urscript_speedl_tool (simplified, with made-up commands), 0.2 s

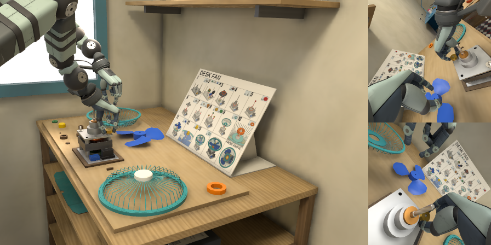R -231 368 1073, 0 100 0, 88 0 48, 11, tips 10 24 104, 13 57 105, 6 38 53, -8 36 47. L -250 306 1212, 0 100 0, -87 0 49, 14, tips 13 -21 105, 13 -58 106, 5 -37 62, -8 -34 55. Base. Camera 469, 1 30 96, 100 -4 0

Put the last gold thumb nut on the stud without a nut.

right: speedl(in_tool([0.002, 0.000, 0.002, 0.01, -0.01, -1.42]), a=5)
right: rq_move(222)
right: set_thumb([-0.003, -0.008, 0.000])
right: set_index([0.000, 0.008, 0.000])
right: set_middle([0.000, 0.000, 0.000])
right: set_ring([0.000, 0.000, 0.000])
left: speedl(in_tool([-0.001, 0.004, 0.000, 0.00, 0.00, 0.00]), a=5)
left: rq_move(212)
left: set_thumb([0.000, 0.000, 0.000])
left: set_index([0.000, 0.000, 0.000])
left: set_middle([0.000, 0.000, 0.000])
left: set_ring([0.000, 0.000, 0.000])
set_base([0.000, 0.000, 0.00])
